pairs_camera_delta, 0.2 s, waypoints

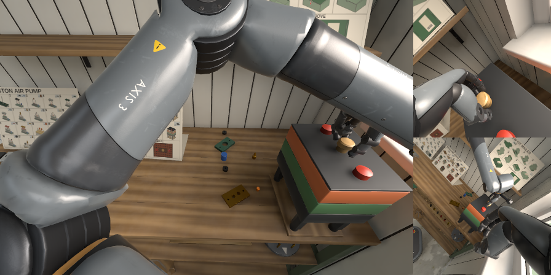R 397 156 94, 0 74 67, -17 -66 73, 24, tips 16 26 124, 25 67 124, 6 67 125, -13 40 66. L 365 15 438, -1 74 67, -12 66 -74, 42, tips 17 -17 124, 26 -76 124, 6 -76 125, -13 -40 66. Base. Head 30 42. Camera 618, 0 -74 -67

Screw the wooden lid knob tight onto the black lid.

R: position x=+0 y=+0 z=+0 rotation rx=+0.0 ry=+0.0 rz=+0.0 grip=-1 thumb thumb_x=+0 thumb_y=-1 thumb_z=+0 index index_x=+0 index_y=+1 index_z=+0 middle middle_x=+0 middle_y=+0 middle_z=+0 ring ring_x=+0 ring_y=+0 ring_z=+0 | L: position x=+1 y=-1 z=+0 rotation rx=+0.5 ry=-18.4 rz=-15.9 grip=+1 thumb thumb_x=+0 thumb_y=+0 thumb_z=+0 index index_x=+0 index_y=+1 index_z=+0 middle middle_x=+0 middle_y=+0 middle_z=+0 ring ring_x=+0 ring_y=+0 ring_z=+0 | base forward=+0 left=+0 turn_left=+0.0
